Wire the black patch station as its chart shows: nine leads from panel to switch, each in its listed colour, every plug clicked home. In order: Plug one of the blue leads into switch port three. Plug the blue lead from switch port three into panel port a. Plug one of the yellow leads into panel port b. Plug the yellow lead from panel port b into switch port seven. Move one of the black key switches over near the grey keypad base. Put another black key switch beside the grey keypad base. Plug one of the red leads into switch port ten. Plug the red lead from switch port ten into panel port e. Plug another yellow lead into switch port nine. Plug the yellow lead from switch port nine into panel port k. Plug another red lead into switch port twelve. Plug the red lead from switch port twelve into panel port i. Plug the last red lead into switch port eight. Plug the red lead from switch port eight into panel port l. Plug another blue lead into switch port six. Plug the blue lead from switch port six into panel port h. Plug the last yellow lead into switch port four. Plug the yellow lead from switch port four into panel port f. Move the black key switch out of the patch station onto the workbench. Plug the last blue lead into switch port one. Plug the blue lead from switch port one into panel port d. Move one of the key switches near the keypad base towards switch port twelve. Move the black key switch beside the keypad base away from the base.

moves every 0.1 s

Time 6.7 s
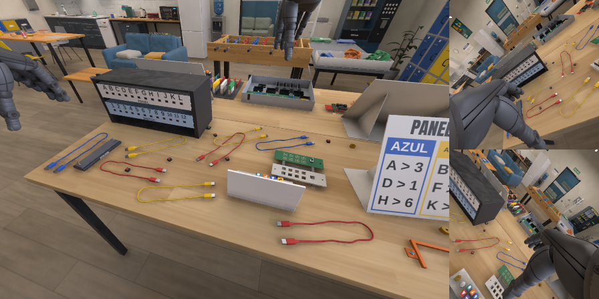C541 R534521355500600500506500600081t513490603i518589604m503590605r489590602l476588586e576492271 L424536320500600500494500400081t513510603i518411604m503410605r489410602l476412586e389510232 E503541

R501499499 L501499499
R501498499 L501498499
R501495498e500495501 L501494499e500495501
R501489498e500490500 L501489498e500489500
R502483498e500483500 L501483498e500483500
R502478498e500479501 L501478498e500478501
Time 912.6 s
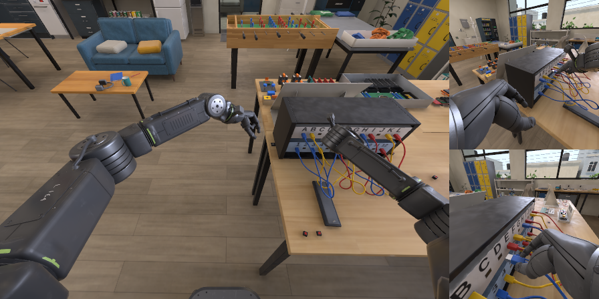C549 R611626375500577563600500499002t512530604i513551606m506538552r492535547l482535543e611587274 L531607365552579468447500415012t513478605i513444605m505464562r492466555l482467550e440573308 E500548

R499506507
R499502502
R500500499500500500500
hold
hold
R499499501502500500500
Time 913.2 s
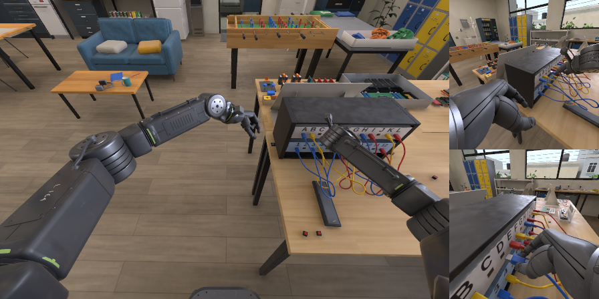C549 R611628376501578563600500499002t512530604i513551606m506538552r492535547l482535543e609588276 L531607365552579468447500415012t513478605i513444605m505464562r492466555l482467550e440573308 E500548

R499499503504499500500
R499499504504499500500
R499499504
R499498504
R499498503
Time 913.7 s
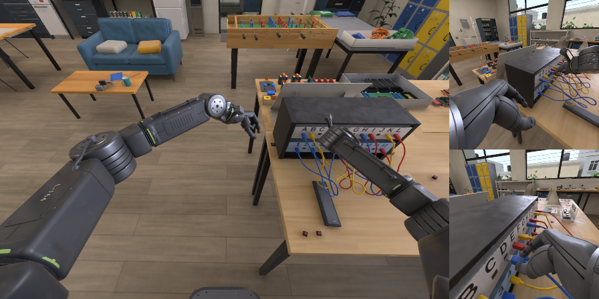C549 R612628378500575566600500500002t512530604i513551606m506538552r492535547l482535543e609588277 L531607365552579468447500415012t513478605i513444605m505464562r492466555l482467550e440573308 E500548

R499499503
R499499502
R499499502
R498498503
Rt502511496r499501500
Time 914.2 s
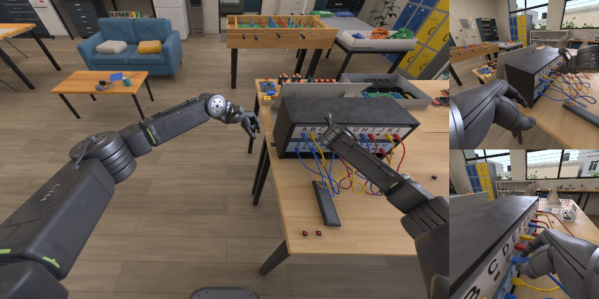C549 R612628380500575566600500500002t512530604i513551606m506538552r492535547l482535543e608588278 L531607365552579468447500415012t513478605i513444605m505464562r492466555l482467550e440573309 E500548

hold
hold
R498500501t503514495i503484494
R498500502t504522491i505477489m500500501
R498500503t504524490i505475488
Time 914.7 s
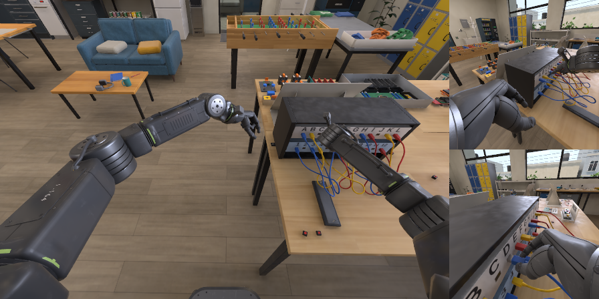C549 R612628380500575566600500500002t512530604i513551605m506538553r491536547l482535543e607589279 L531607366552579468447500415012t513478605i513444605m505464562r492466555l482467550e440573309 E500548

R497499503
R497499504t504525489
R497499503m500500499
R497499503
R497499503
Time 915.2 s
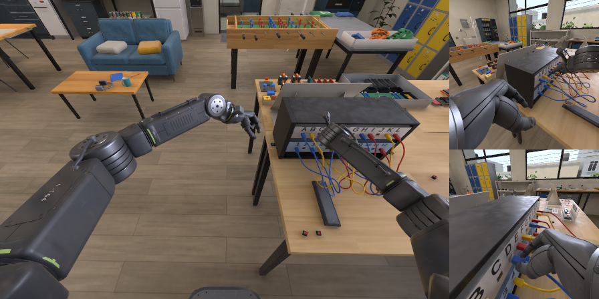C549 R611628381500575566600500500002t512530604i513551605m506538553r491536547l482535543e606589280 L531607366552579468447500415012t513478605i513444605m505464562r492466555l482467550e440573309 E500548

hold
R497499503
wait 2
Rt504518493i503481492
Rt504513496i503485495
R498500501t504510497i502488496
Rt503507498i501491497
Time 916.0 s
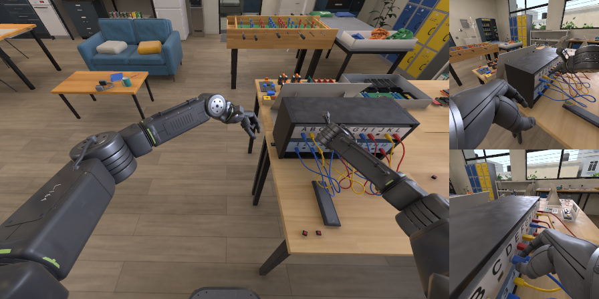C549 R611628382500575566600500500002t512530604i513551605m506538552r491536547l482535543e606589280 L531607366552579468447500415012t513478605i513444605m505464562r492466555l482467550e440573309 E500548

Rt503506499i501492498m500500501r500500501l500500501
R498499501t502504499i501493498m499499502r500500502
R498499500i501494498m499499503r500499502l501499502
Rt502503499i501495499m500499504r500499503l501499502
R498499499t501503499l501499503
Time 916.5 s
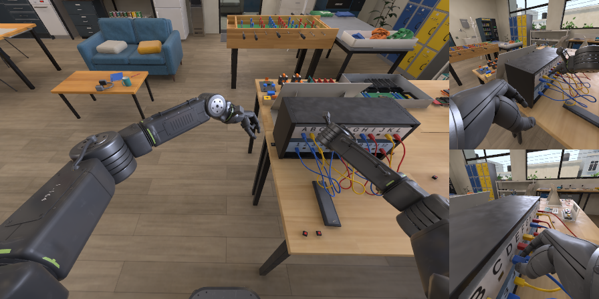C549 R611628381500575566600500500003t512529604i513553606m505536556r491535550l482534545e606589279 L531607365552579468447500415012t513478605i513444605m505464562r492466555l482467550e440573309 E500548

Ri501495499m500500503r500500502
Rt501502500r500500502
Ri501496499m500500502l500500501
R499499499i500496499m500500502r500499502l500500501
hold
R499499498501500500500l501500501
hold
R499500497502499500500m500500501
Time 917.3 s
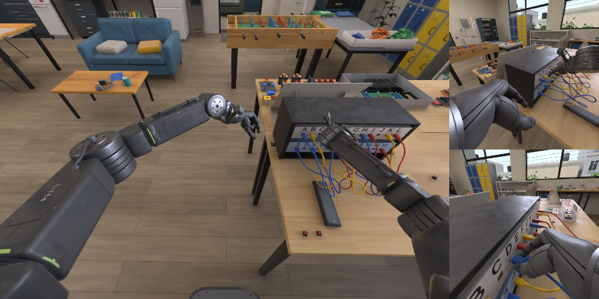C549 R611628381500575566600500500003t513529605i513552606m505536560r491534553l482534548e607589278 L531607365552579468447500415012t513478605i513444605m505464562r492466555l482467550e440573308 E500548

R499500496502499500500
R499500494504498500500t500502499
R500501492505497500500e508498491
R501501490506496500500
R501501488507495500500
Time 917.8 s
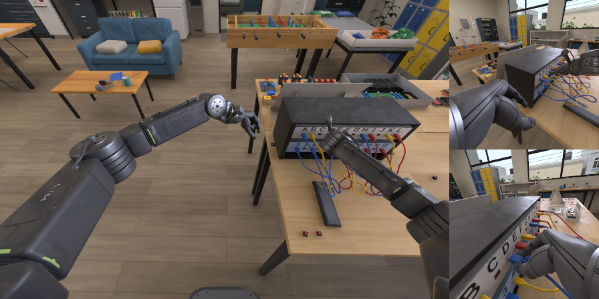C549 R612628379498571571600500503004t513528605i513552606m506536560r491534553l482534548e610589275 L531607365552579468447500415012t513478605i513444605m505464562r492466555l482467550e440573308 E500548

R501502488507495500500
R501501489506495500500
R500501493504497501500
Rt500502500
hold
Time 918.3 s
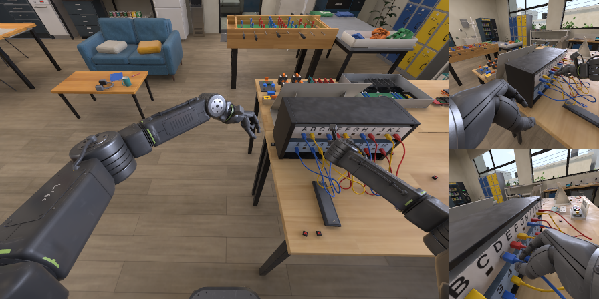C549 R612629376493565576600500509000t513530604i513549605m506536560r491534553l482534548e614588270 L531607365552579468447500415012t513478605i513444605m505464562r492466555l482467550e440573308 E500548

hold
hold
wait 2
R499499498504497500500
R499499498508495500500t500505498i501496499
R500500500508495501500t501510497i502492497m500500498r500501498l500500499
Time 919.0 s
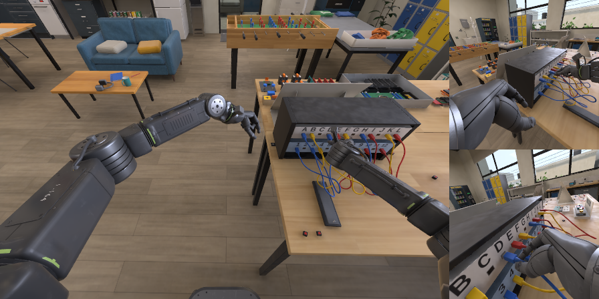C549 R612629376490561579599500513000t513532604i514548605m506536560r491534553l482534548e614589268 L531607365552579468447500415012t513478605i513444605m505464562r492466555l482467550e440573308 E500548

R500499503506496501500i502492497m500500497r500500498l500500498
R499499506t500505499i500496499r500500498
R498499508502499500500t500504499m500500497r500500498l500500498
R497499510t501505498r500500498
R496499511t502507498i501493498m500500498r500501498l500501498
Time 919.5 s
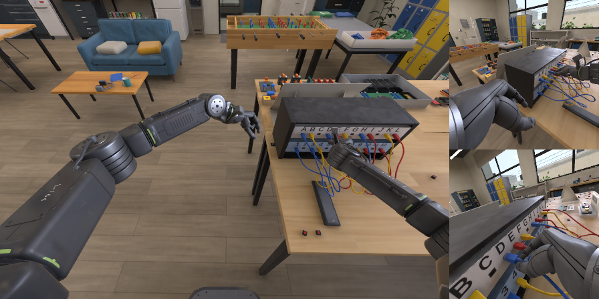C549 R612629378488558581599500515000t511532604i514547605m506537556r492534550l482534545e614590269 L531607366552579468447500415012t513478605i513444605m505464562r492466555l482467550e440573309 E500548

R495499512t502509497m500500498r500501498
R495500513t502510497i501492497m500500498r500501498l500501498
R495499513t502512496i501491497r500501498
R496499516m500501498
Rr500501499
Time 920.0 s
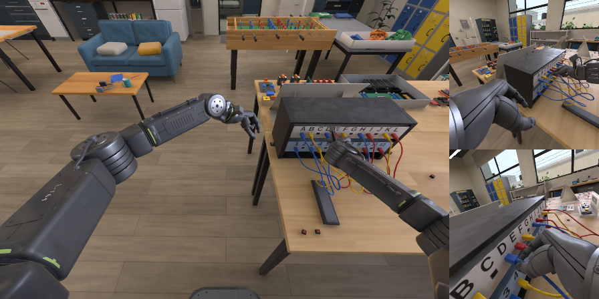C548 R612629381489558581599500514000t511531604i514545604m506537553r492536547l481535543e612591273 L531607367552579468447500415012t513478605i513444605m505464562r492466555l482467550e440573311 E500548

hold
hold
R496498510 L483505497500499500500t500502500i500498500
R497498505 L468508488501499501500t500504500i500496500e461499493
R497498501 L455510482501499502500
